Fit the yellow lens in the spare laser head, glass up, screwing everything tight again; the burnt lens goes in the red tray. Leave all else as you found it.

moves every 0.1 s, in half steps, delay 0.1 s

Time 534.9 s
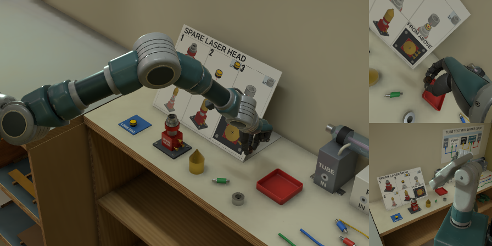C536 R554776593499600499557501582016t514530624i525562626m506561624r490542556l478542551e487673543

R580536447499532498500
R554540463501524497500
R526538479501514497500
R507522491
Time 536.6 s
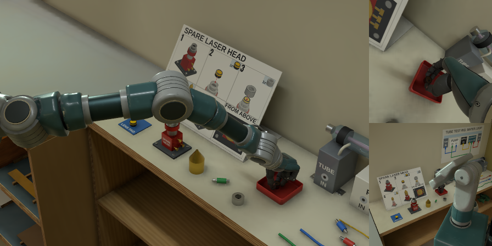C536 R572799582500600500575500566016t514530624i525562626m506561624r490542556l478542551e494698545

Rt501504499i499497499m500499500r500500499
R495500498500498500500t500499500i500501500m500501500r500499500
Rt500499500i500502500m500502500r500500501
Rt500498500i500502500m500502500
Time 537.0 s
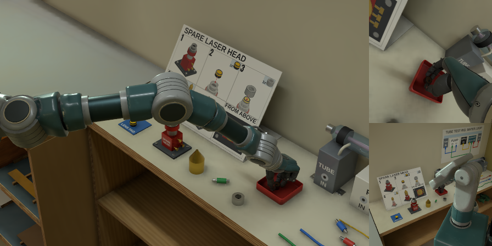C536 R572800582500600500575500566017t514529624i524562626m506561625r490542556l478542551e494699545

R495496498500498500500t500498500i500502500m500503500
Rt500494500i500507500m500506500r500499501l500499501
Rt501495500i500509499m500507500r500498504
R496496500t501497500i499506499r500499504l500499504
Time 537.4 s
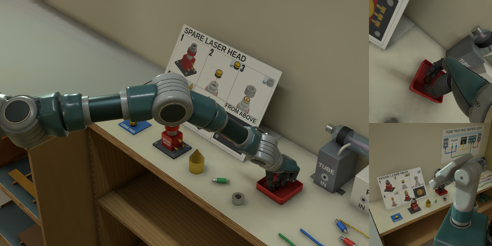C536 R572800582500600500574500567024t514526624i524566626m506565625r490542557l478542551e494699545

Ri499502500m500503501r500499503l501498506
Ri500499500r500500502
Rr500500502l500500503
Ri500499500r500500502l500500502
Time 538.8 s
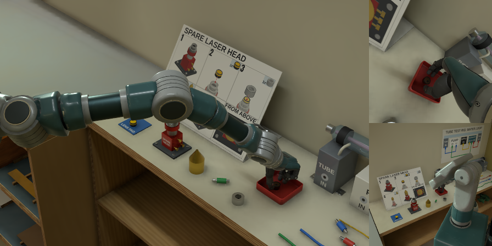C536 R572796582500600500574500567032t515523624i524570625m506571626r490541566l478539559e494696545

R478392509500496500500
R466392518500492500500
R449408529498488501500e467424520
R429430543498482501500e466432518
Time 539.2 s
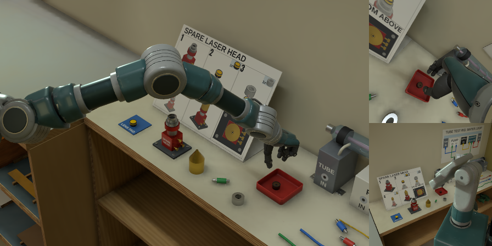C536 R567773585500600500572500570038t515520624i524573625m506573626r490541566l478539559e487674546

R415458556498478501500
R408480561500476500500
R406494561501476502500
R405498564501476502500
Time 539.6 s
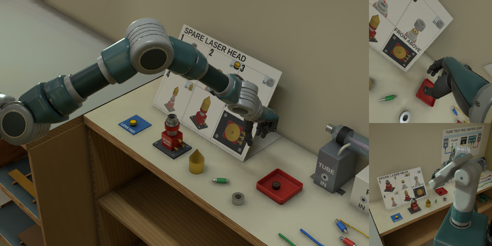C536 R550766597500600499560500580038t515520624i524573625m506573626r490541566l478539559e481663546

R403498565500476500500
R403498565500476500500
R405496564500476500500
R405498564500476500500
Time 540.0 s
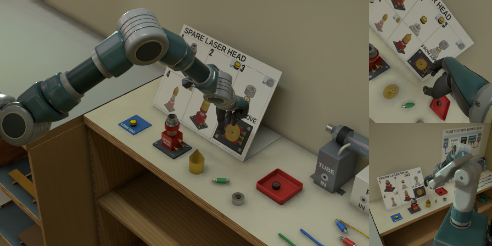C536 R533766609500600499547501588038t515520624i524573625m506573626r490541566l478539559e478660548

R404498562501476502500
R404498562501476502500
R404498562500476500500
R405498564502476499500
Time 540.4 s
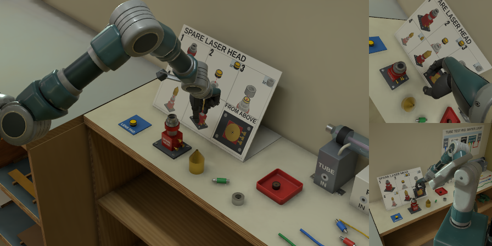C536 R513765622500600499531501595038t515520624i524573625m506573626r490541566l478539559e475657552

R405498564503476501500
R406498561501476502500
R404498562500476500500
R403498565500476500500
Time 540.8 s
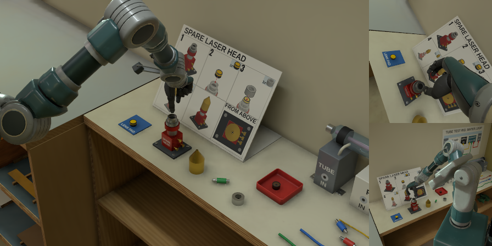C536 R494766636500600499514501599038t515520624i524573625m506573626r490541566l478539559e472656560

R404504562500476500500
R408512561503478501500e491520547
R416532555503480501500e507540545
R431558547500482500500e517560549
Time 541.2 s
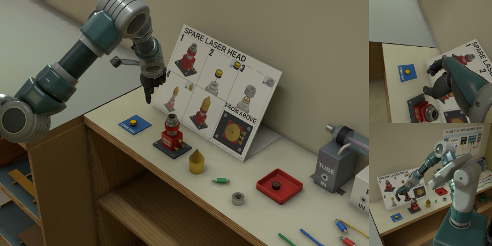C536 R472768651500600499495501600038t515520624i524573625m506573626r490541566l478539559e467659573

R448584536500486500500e526578548
R466598522503492501500
R480592510503496501500
R492570501
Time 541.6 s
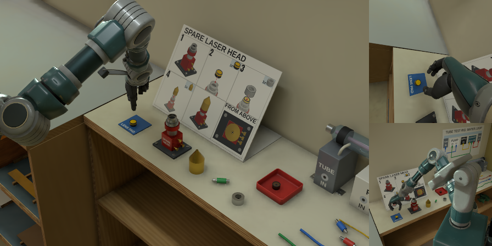C536 R462783657500600499487501599038t515520624i524573625m506574626r490541566l478539559e470671581

R497542499
hold
hold
hold
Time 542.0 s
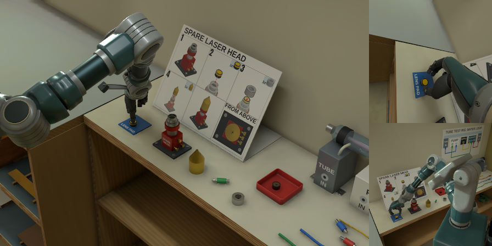C536 R462793658500600500486500599038t515520624i524573625m506574626r490541566l478539559e474680583

hold
hold
R499502498
hold
R499500498
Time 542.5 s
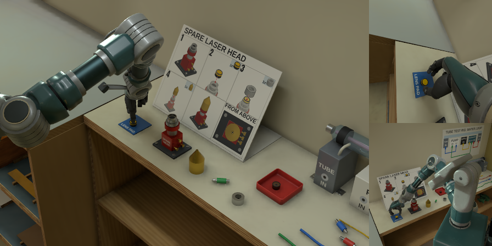C536 R462793658500600500486500599038t515520624i524573625m506574626r490541566l478539559e474681583

hold
hold
R501508497
R503516497
R501520497
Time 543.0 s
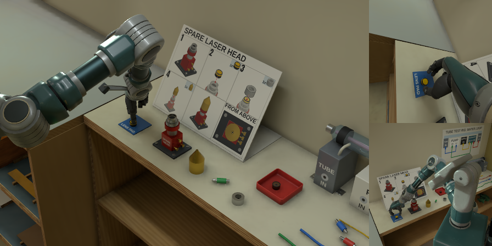C536 R462795657500600500486500599038t515520624i524573625m506574626r490541566l478539559e475681583

R499518498
R497518497
R497514499t500503500i500497500m500497500
R497508499t500509500i500492500m500491500
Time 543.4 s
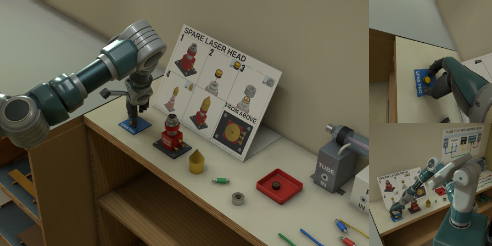C536 R463799657500600500486500599038t515520624i524573625m506573626r490541566l478539559e476685583

R497504499t500512500i500488500m500487500
R497500499499498498500t500511500i500488500m500488500
Rt500503500i500495500m500494499
R497498499500498500500i499499499m500499499
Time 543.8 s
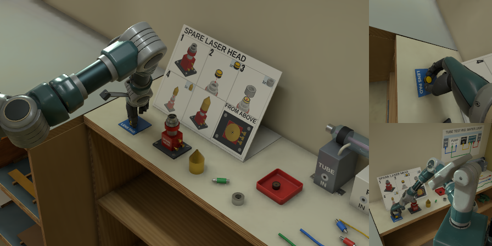C536 R463800658500600499485501599018t515529625i524563626m506562626r490541566l478539559e476687583

Rt501508497i499497498m500498497r500500499l500501499
Rt502514496i499495498m500496498r500500497l501500497
Rt502514495i499494498m500495497l501501497
Rt501513496i499493498m500493498r500500497
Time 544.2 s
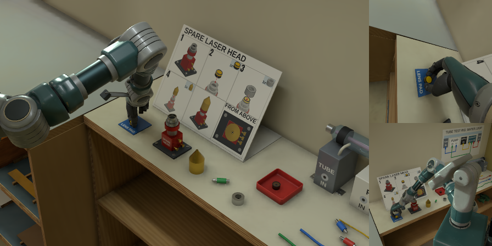C536 R463800658500600499485501599017t515531624i524563625m506562625r490541563l479539557e476687583

R497490497i499492498r500500497l501501498
R499478496l500500498
R504450494r500500497l500500498
R508424488
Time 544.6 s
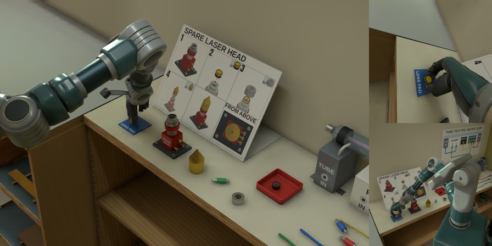C536 R463797657500600499485501599016t515531624i524563625m506561625r490541561l479540555e476685583

R523410476r500501497l500501498
R539414463
R555428450500498500500
R565440442r500501498l500501498
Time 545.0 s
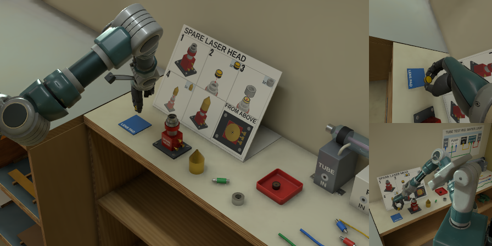C536 R469780652500600500485500599016t515531624i524563625m506561625r490541558l479541553e474671575

R572452437
R573460434499498498500
R575466434
R572472437
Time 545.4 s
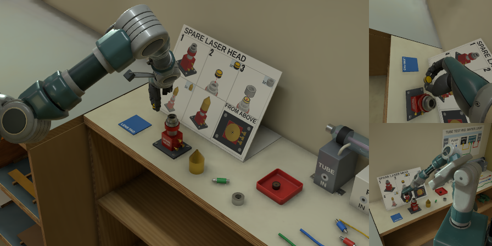C536 R485770639500600500483500599016t515531624i524563625m506561625r490542556l478542551e478664560

R554488452
R531504470498498501500
R514508486
hold
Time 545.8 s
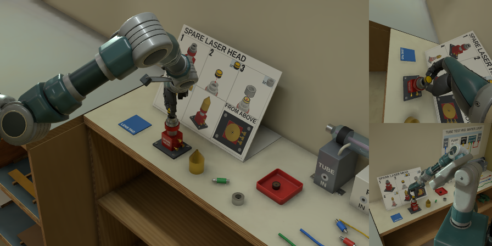C536 R495768630500600500482500598016t515531624i524563625m506561625r490542556l478542551e480664551

hold
hold
hold
R497502497
R497506497
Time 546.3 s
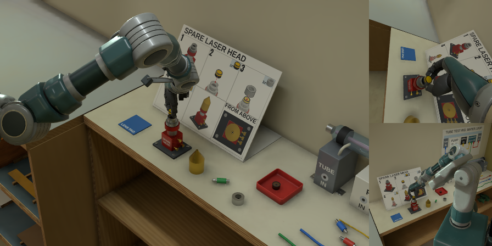C536 R495769630500600500482500598016t515531624i524563625m506561625r490542556l478542551e481664551

R495508498
R496508500
R497506499
R499504498
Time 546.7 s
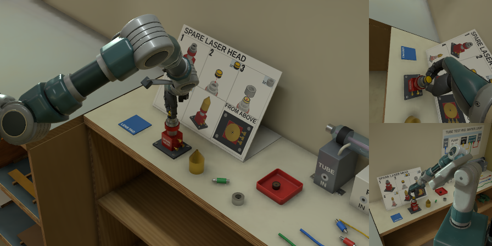C536 R495771630500600500482500598016t515531624i524563625m506561625r490542556l478542551e481665551

R497502499
R497502499
hold
hold
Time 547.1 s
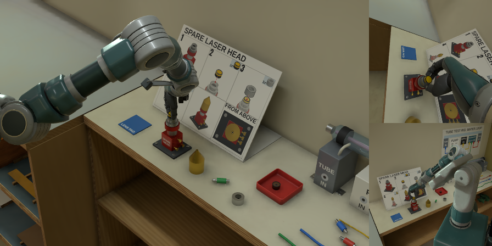C536 R495771630500600500482500598016t515531624i524563625m506561625r490542556l478542551e482666551

Rt501507498i499496499m500497499
Rt500501500i500501500m500500501
Rt500499500m500501500
R497500497500498500500t500499500i500502500m500502500
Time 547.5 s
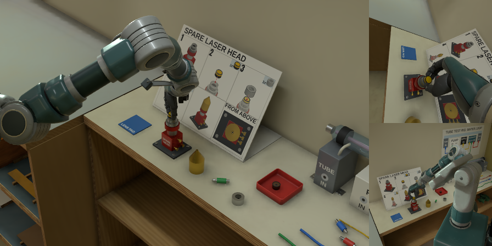C536 R495771630500600500482500598018t515529624i524563625m506561625r490542556l478542551e482666551

Rt500499500i500502500m500503500
R497500499500498500500t500498500i500503500m500504501
Rt500492500i500507500m500512501r500500503l500499503
Rt500493500m500513501r500499504
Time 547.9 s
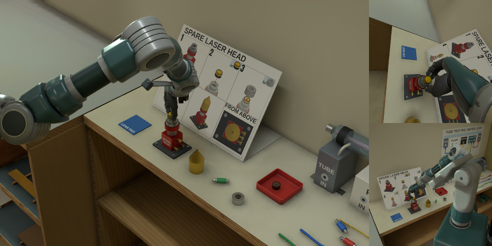C536 R495771630500600500481500598022t515527624i524566625m506563624r490542556l478542551e482666551

Rt500496500r500497505l501498506
Rt500499500m500502500r500499506
R497496497m500498500l500500503
R497480497r500501503l500500502
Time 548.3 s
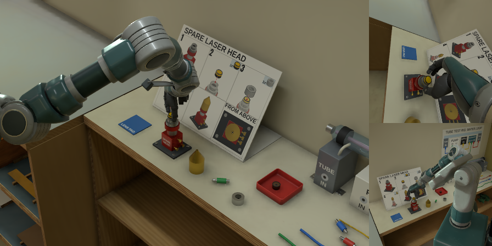C536 R495772630500600500481500598036t515521624i524572625m506574625r490540563l479539557e482667551

R500464494t500497500i499503500m500502500r500500502l500500502
R513462478t500493500i499507500m500507500
R530476456499502498500e504496457
R550498431500506500500m500504500e516512442
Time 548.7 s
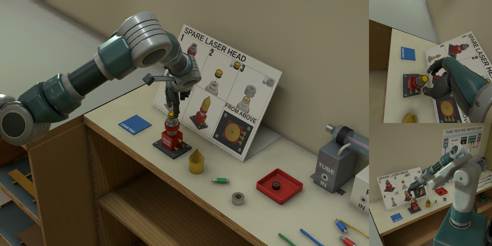C536 R497766627500600500481500598044t515517624i523576626m506577625r490540565l479539559e480663549

R561518415500508500500e522526437
R565530409500506500500e522532437
R565534409500506500500
R565534409499506498500
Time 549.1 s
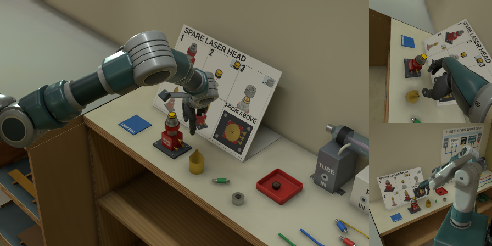C536 R510770610500600500486500599049t515515624i523579625m506579625r490540565l479539559e484667535

R563534410497508499500
R563532410497508499500
R566534411500506500500
R566534411500506500500
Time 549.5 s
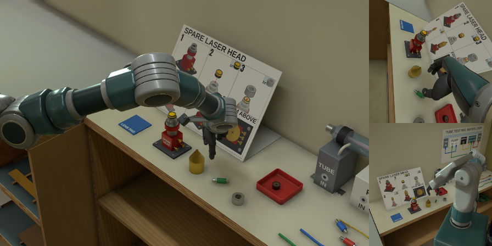C536 R524777592500600500491500600049t515514624i523579625m506579625r490540565l479539559e487673525

R563538410500506500500
R561544415499506498500
R555552422499506498500
R537550447
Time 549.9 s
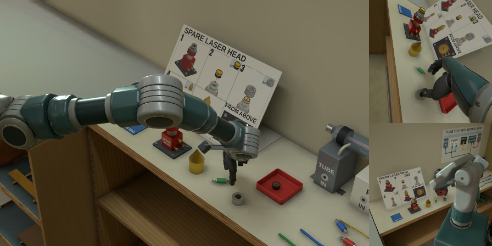C536 R538786574500600500495500600049t515514624i523579625m506579625r490540565l479539559e489683518

R519542471
R504524490
hold
R497498499500502500500
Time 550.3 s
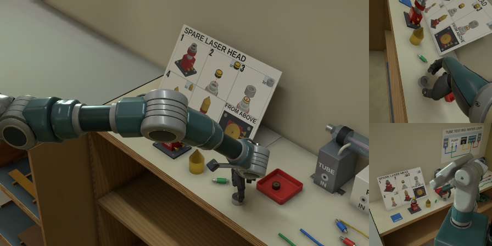C536 R543793568500600500496500600049t515514624i523579625m506579625r490540565l479539559e491691517

hold
hold
R495506498
R495512498
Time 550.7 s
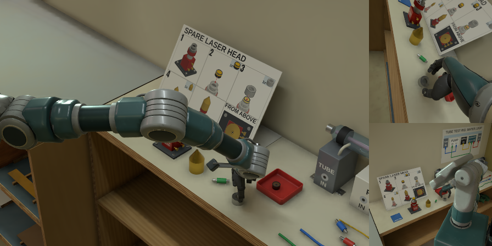C536 R543793568500600500497500600049t515514624i523579625m506579625r490540565l479539559e491691517

R495518498
R497520499
R497522499
R497516499t500504500i500497500m500497500
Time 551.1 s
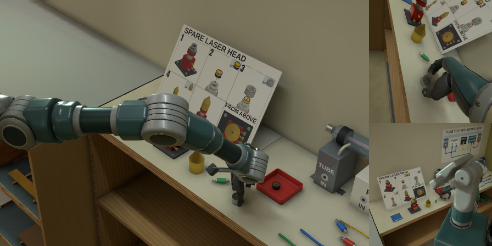C536 R542798568500600500497500600049t515514624i523579625m506579625r490540565l479539559e492694517

R497508499t500509500i500492500m500491500
R497504499499498498500t500513500i500488500m500488500
Rt500511500i500488500m500488500
R497498499500498500500t500502500i500498500m500498500
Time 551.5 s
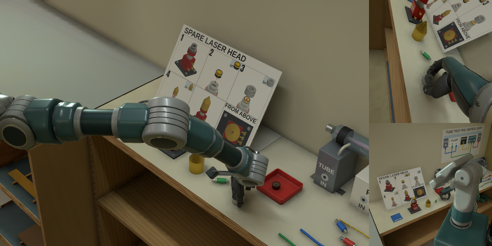C536 R543800568500600500496500600031t515524624i523570626m506570626r490540565l479539559e492696517

Rt502516496i499493498m500493497r500500499l500500499
Rt503531488i498487495m499487493r500500497l500500497
Rt504538484i498481494m499482492l501500497
Rt504536485i498481494r500500497
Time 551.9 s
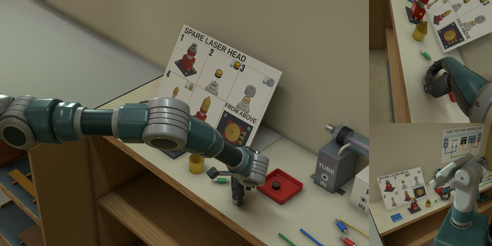C536 R543800568500600500496500600027t515526624i523569625m506569625r491540564l478540557e492696517

Rt504536485i498478493m500480492r500500497l501501498
Rt504536484l500500498
R496498500i497479493r499500497l500500498
Rm499481492r499500497l500500498
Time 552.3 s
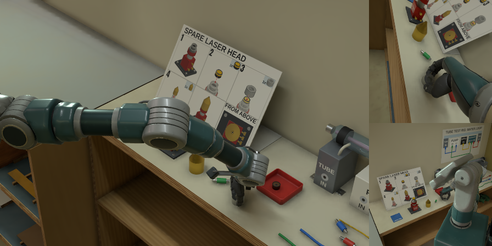C536 R543800568500600500496500600027t515526624i525568625m506568625r491540561l479540555e492696517

R495496498t503535486i496481494m499482493l500501498
hold
Rt503533486i497482494m500483493r500501498l500501498
Rt503532487
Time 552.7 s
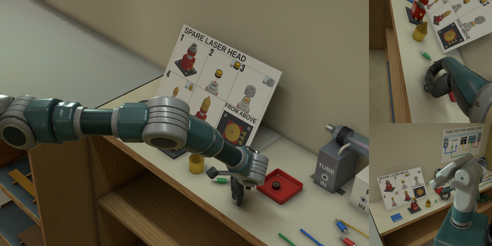C536 R542799568500600500496500600027t515526624i524568625m505568625r490541557l478541552e492696517

R497496499t503531488i498483495m500484494r500501499
R497488499r500502499l500501499
R488468509500502500500
R474442527500508500500
R460430551500514500500
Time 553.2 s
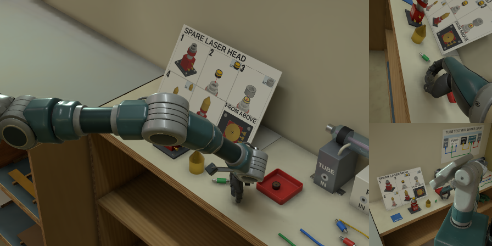C536 R541795569500600500497500600027t515526624i524568625m505568625r490542556l478542551e492693517

R444436570500518500500
R435448580500522500500
R434454582500522500500
R432458583500522500500
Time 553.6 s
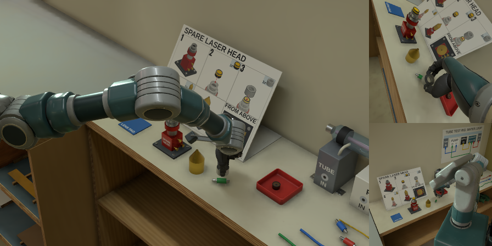C536 R530783584500600500511500599027t515526624i524568625m505568625r490543556l478542551e488678519

R433458585502524499500
R433458585502524499500
R433456585503522501500
R431458586501522502500
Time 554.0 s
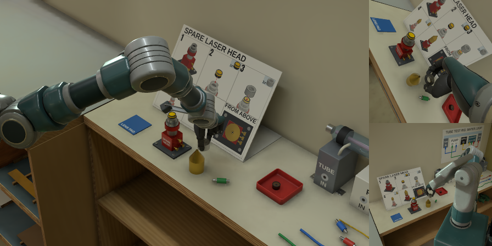C536 R516775602501600500527500596027t515526624i524568625m505568625r490543556l478542551e483667529

R431458586500524500500
R431460586500524500500
R430462584502522499500
R438476572502520499500
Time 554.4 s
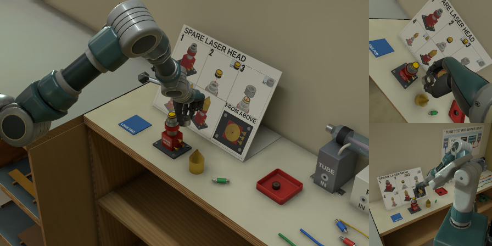C536 R502767620500600499543500590027t515526624i524568625m505568625r490543556l478542551e475655547

R455496550500514500500
R476506527501508502500
R491504510
hold
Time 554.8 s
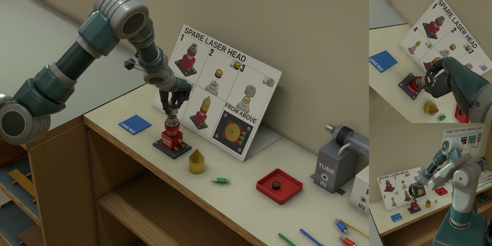C536 R495766630500600499551501586027t515526624i524568625m505568625r490543556l478542551e467652560

hold
hold
R497500499
R499504498
